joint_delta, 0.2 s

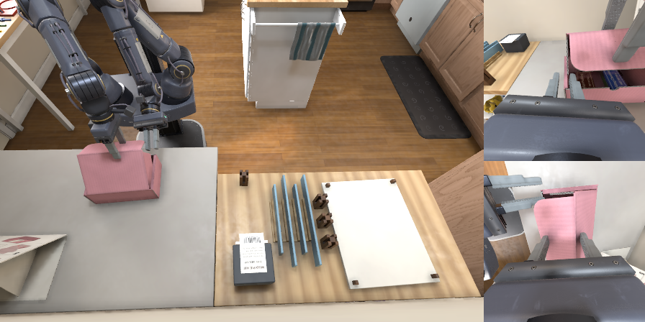R joints -57 36 -36 83 -4 65 -59, 489 -15 178, 20 -2 -98, 98 -7 21, 62. L joints -84 51 -60 140 23 -43 6, 460 74 121, 95 -4 -30, -9 -98 -16, 20. Torso joints 390. Base. Camera 996 295 839, -50 11 -86, 18 98 2

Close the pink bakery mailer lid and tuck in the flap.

R500501500501499497500499 L461486411467435648369500 B500500500
